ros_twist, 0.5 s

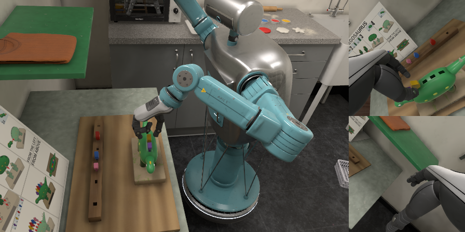R 460 -155 347, 0 0 -100, 100 0 0, 96, tips 15 -12 123, 21 106 124, 4 106 125. L 527 328 160, -4 -1 -100, -100 2 4, 18, tips 15 -24 124, 15 -70 126, 6 -43 72. Base. Camera 643 907 720, -24 -73 -63, -97 25 8

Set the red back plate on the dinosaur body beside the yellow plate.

right_twist: {linear: {x: 0.000, y: 0.000, z: 0.000}, angular: {x: 0.00, y: 0.00, z: 0.00}}
right_gripper: {position: 0.096}
right_thumb: {thumb_x: 0.000, thumb_y: 0.000, thumb_z: 0.000}
right_index: {index_x: 0.000, index_y: 0.000, index_z: 0.000}
right_middle: {middle_x: 0.000, middle_y: 0.000, middle_z: 0.000}
left_twist: {linear: {x: 0.148, y: -0.129, z: -0.004}, angular: {x: 0.01, y: -0.04, z: 0.00}}
left_gripper: {position: 0.018}
left_thumb: {thumb_x: 0.000, thumb_y: 0.000, thumb_z: 0.000}
left_index: {index_x: 0.000, index_y: 0.000, index_z: 0.000}
left_middle: {middle_x: 0.001, middle_y: 0.000, middle_z: 0.002}
cmd_vel: {linear: {x: 0.000, y: 0.000}, angular: {z: 0.000}}
